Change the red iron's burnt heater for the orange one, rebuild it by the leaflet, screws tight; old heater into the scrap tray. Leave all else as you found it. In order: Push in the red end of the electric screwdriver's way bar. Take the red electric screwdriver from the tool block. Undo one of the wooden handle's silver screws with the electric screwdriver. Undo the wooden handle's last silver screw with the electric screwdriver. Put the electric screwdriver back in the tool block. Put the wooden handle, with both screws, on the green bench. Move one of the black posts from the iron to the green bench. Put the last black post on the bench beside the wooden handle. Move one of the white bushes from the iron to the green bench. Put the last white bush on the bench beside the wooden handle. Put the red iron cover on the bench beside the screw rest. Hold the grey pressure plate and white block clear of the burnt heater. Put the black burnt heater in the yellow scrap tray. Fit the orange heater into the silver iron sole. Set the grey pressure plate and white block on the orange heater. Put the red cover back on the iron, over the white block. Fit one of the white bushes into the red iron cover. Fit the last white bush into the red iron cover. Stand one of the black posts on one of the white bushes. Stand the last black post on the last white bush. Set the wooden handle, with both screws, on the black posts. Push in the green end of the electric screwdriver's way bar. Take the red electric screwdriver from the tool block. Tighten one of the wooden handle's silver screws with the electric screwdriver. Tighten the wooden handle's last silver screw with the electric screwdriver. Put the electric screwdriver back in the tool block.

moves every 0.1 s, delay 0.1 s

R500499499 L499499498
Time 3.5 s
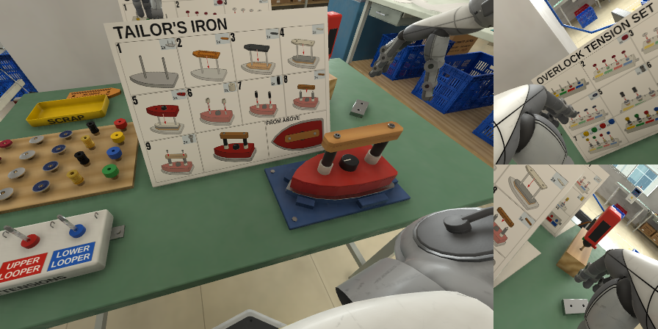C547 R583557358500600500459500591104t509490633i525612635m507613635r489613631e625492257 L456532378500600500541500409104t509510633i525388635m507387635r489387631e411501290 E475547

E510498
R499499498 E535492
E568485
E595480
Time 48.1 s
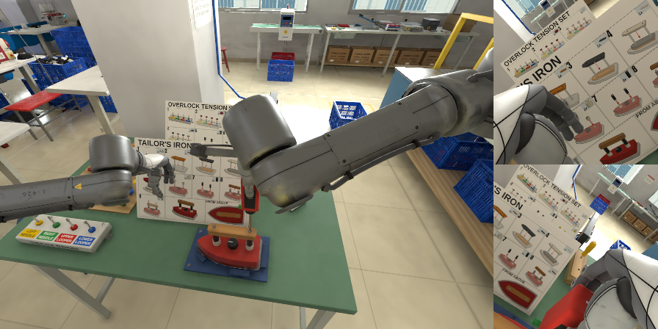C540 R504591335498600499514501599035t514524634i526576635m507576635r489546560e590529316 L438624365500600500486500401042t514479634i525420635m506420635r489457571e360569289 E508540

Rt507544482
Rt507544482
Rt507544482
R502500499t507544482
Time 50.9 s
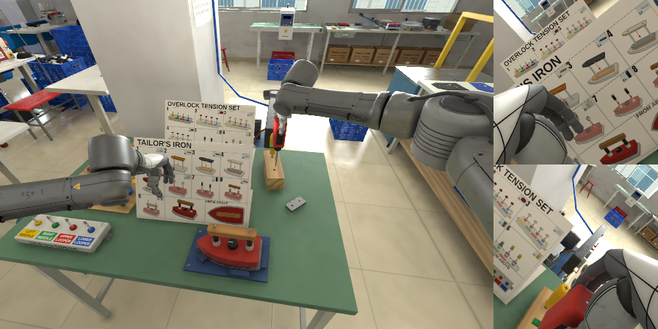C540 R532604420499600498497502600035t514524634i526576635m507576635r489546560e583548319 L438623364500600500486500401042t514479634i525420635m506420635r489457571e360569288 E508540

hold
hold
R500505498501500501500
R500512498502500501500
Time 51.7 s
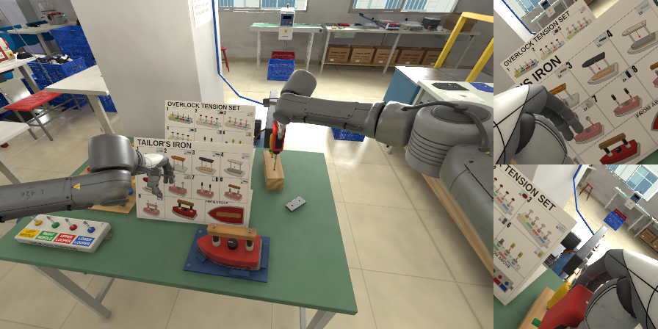C540 R532611420499600500497500600035t514524634i526576635m507576635r489546560e584553319 L438623365500600500486500401042t514479634i525420635m506420635r489457571e360569288 E508540

R501522498e492514503
R501526498e491515502
R500521498
R501515498t506534489i498482495m498482494
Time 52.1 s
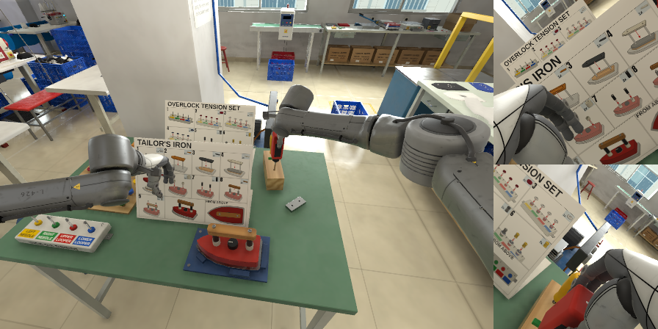C540 R532623420499600500497500600035t514524634i526576635m507576635r489546560e582559320 L438624365500600500486500401042t514479634i525420635m506420635r489457571e360569288 E508540

R501508498500500500500t502512498i499494499m499494499
R501500498t500499500i500501500m501500500
Rm501501500
Ri500501500
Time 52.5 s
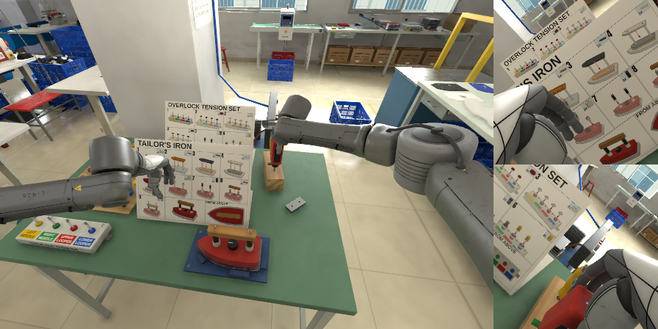C540 R532626420499600500497500600039t514522634i526577635m507577636r489546560e582561320 L438624365500600500486500401042t514479634i525420635m506420635r489457571e360570288 E508540

Rt500501500i500501500m500501500
Rt500498499i500503500m500503499
Rt499494499i500506500m500506499r500499503
Rt499492500i500509500m499508500r500499506
Rt499492501i499510500m499510500r500499506
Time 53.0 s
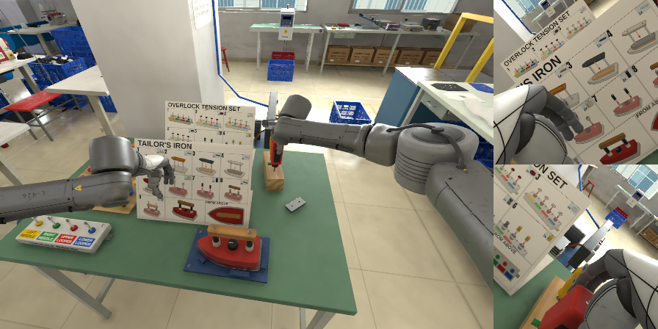C540 R532626420499600500497500600049t513518633i526582636m508583635r489546562e582561320 L438624365500600500486500401042t514479634i525420635m506420635r489457571e360570288 E508540

Rm500506500r500499506
Rt500498500i500502500r500499505
Rr500499504
Ri500499500
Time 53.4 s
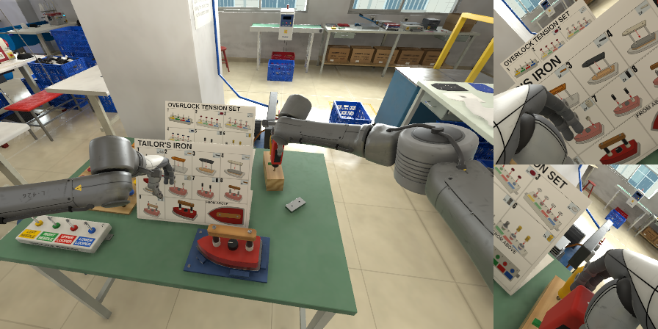C540 R532626420499600500497500600063t512511634i526590636m507590635r489544570e582561320 L438624365500600500486500401042t514479634i525420635m506420635r489457571e360570288 E508540

hold
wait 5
R501498498
R501492498
R501484498
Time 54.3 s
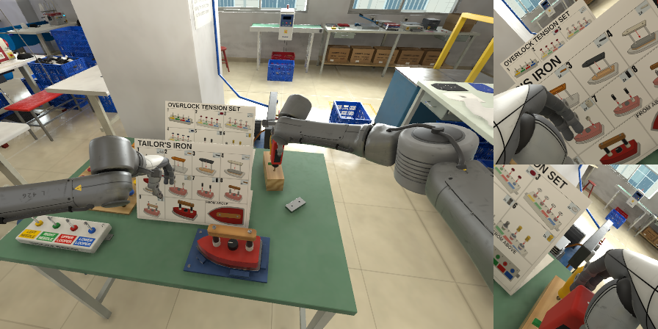C540 R532625420499600500497500600062t512512634i526590636m507590635r489544571e582560320 L438624365500600500486500401042t514479634i525420635m506420635r489457571e360570288 E508540

R501476498
R501471498
R501469497
R500471495t500502500i500498500m500498500e500483500
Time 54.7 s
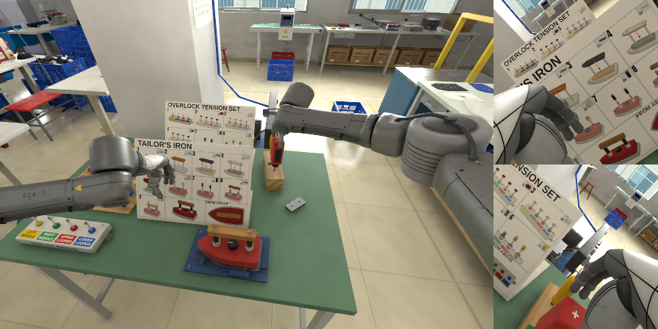C540 R532614420499600500497500600062t512512634i526589636m507590635r489544571e584554320 L438624365500600500486500401042t514479634i525420635m506420635r489457571e360570288 E508540

R498480488500501500500t501505500i500495500m500495500e504485499
R497490481500502500500t501505500
R495498470500503500500t501505500i500495500m500495500
R493505462499504500500t501504500i500495500m500495500
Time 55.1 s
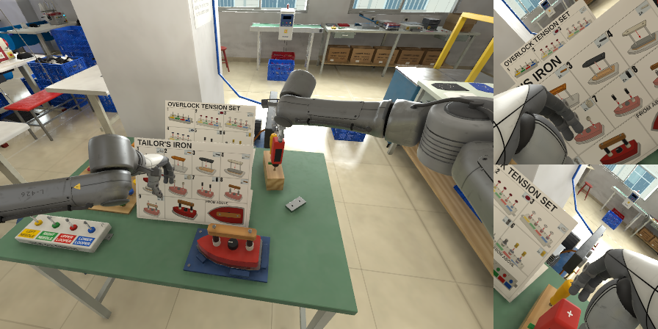C540 R530608414499600501499499600053t513516634i526585636m507585635r489544571e587549319 L438624365500600500486500401042t514479634i525420635m506420635r489457571e360569288 E508540

R492509456499505500500t501504500m500495500
R491511453499505500500t500500501i500499500m500499500e516503494
R492513452499505499500t500510499i499494499m499495499r500500499e512503495 Le501499502
R493514452499505499500t500501500i500499500m500499500r500500501e509507496
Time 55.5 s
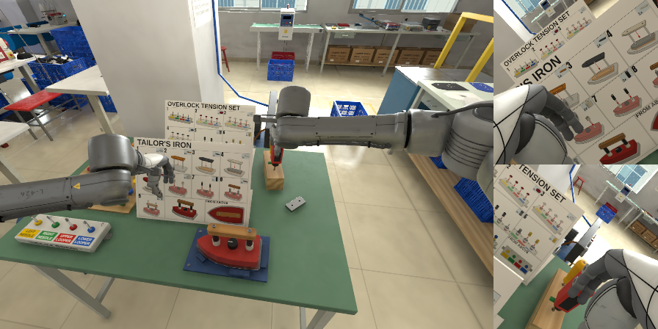C540 R526612393500600501507499600042t514521634i525579635m507580635r489544571e598550315 L438623365500600500486500401042t514479634i525420635m506420635r489457571e360568288 E508540

R493512457499505500500r500500501e507508498
R495512463499504500500t499497500e504507498
R496509472499503500500t500499500m500501500
R497506480499502500500
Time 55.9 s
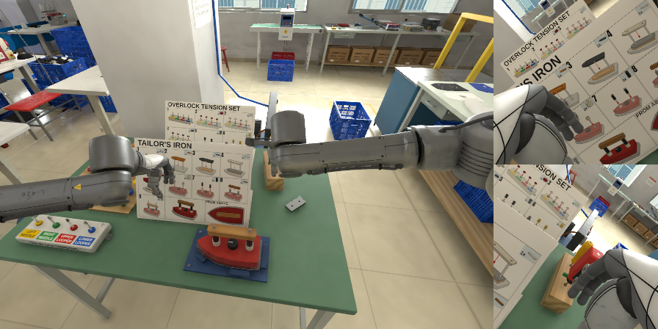C540 R523617379499600501513499599042t514521634i526580636m507579635r489544572e600552314 L438624365500600500486500401042t514479634i525420635m506420635r489457571e360569289 E508540

R499503489
hold
hold
hold
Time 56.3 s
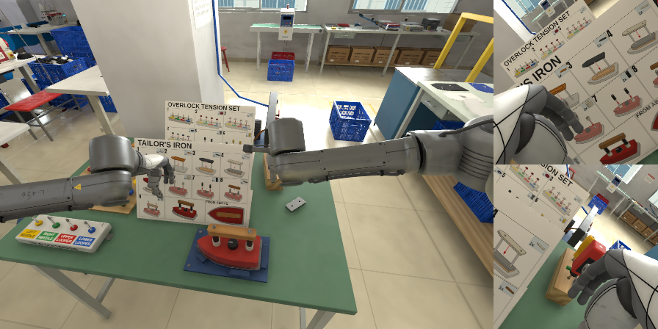C540 R523619375499600501514499599042t514521634i526580636m507580635r489544572e601554314 L438624365500600500486500401042t514479634i525420635m506420635r489457571e360569289 E508540

B499500500
B494504500
B483510500
B471518500
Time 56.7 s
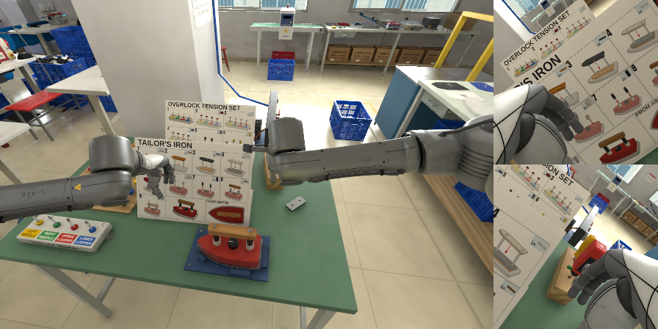C540 R522619375499600500514500599042t514521634i526580636m507580635r489544572e599553312 L437624364500600499486499401042t514479634i525420635m506420635r489457571e358568286 E508540

B461524500
B453528499
B449530499
B448531500
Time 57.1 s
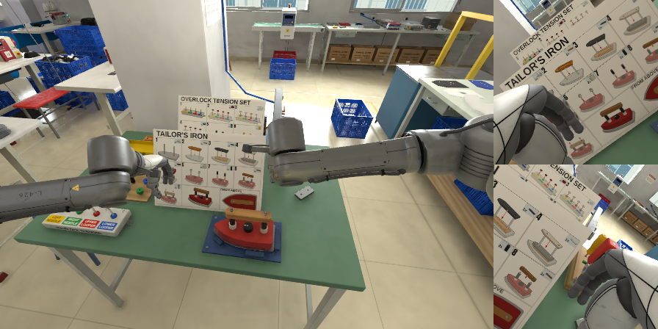C540 R522618375500600501514499599042t514521634i526580636m507580635r489544572e601553314 L438624364500600500486500401042t514479634i525420635m506420635r489457571e360568288 E508540

B451530500
B457526500
B465521500
B476515500
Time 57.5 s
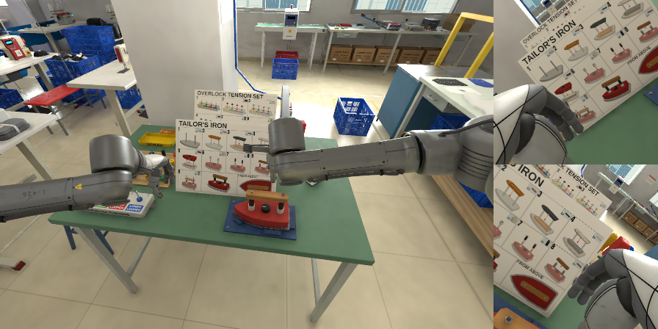C540 R523618376500600501514499599042t514521634i526580636m507580635r489544572e602554315 L438624366500600500486500401043t514479634i525420635m506420635r489457571e362569290 E508540

B488508500
hold
hold
hold
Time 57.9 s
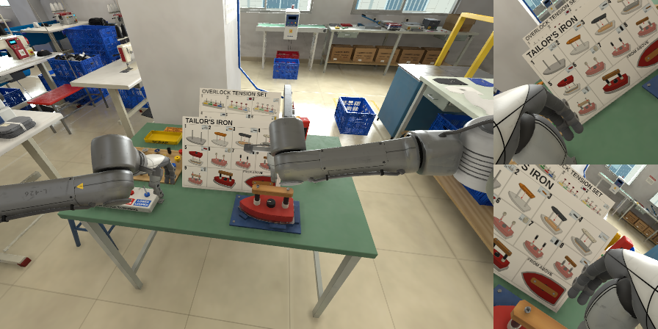C540 R523619376500600500514500599042t514521634i526580636m507580635r489544572e602554314 L439624366500600500486500401043t514479634i525420635m506420635r489457571e361569290 E508540

hold
hold
hold
hold
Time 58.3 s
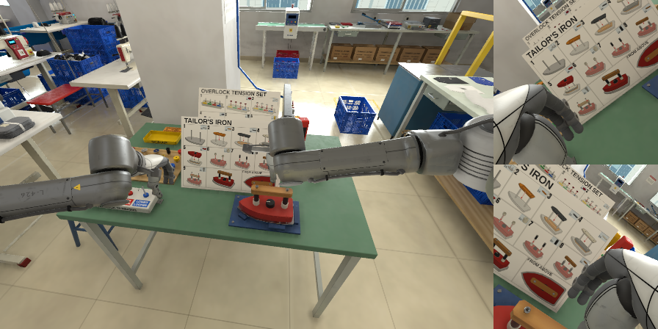C540 R523618376500600501514499599042t514521634i526580636m507580635r489544572e601554314 L438624365500600500486500401043t514479634i525420635m506420635r489457571e360569289 E508540

hold
hold
R501505499
R501511499
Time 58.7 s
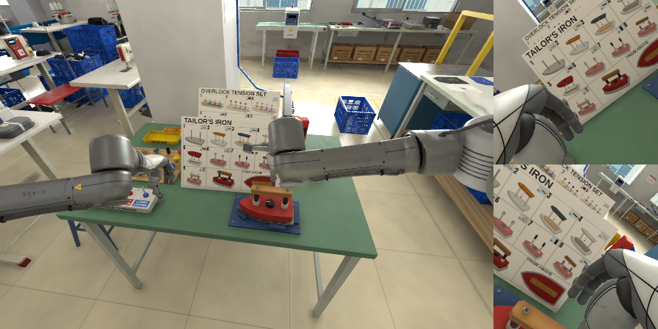C540 R523620376500600500514500599042t514521634i526580636m507580635r489544572e601554313 L438624365500600500486500401043t514479634i525420635m506420635r489457571e360569288 E508540

R502517500
R503519501
R503516501500500500500
R502511499
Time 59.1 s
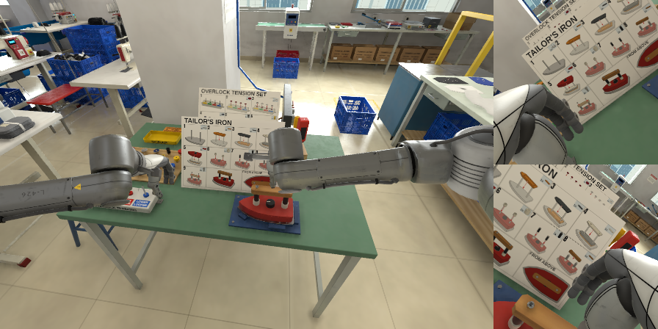C540 R523627376500600500514500599042t514521634i526580636m507580635r489544572e601558314 L438624365500600500486500401043t514479634i525420635m506420635r489457571e360569289 E508540

R502505498
hold
R501499499
hold
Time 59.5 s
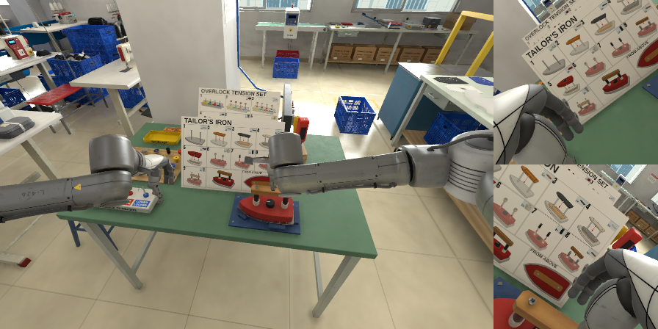C540 R524629376500600500514500599042t514521634i526580636m507580635r489544572e601561314 L438624365500600500486500401043t514479634i525420635m506420635r489457571e360569289 E508540

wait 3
R500498499
hold
R501499499
hold
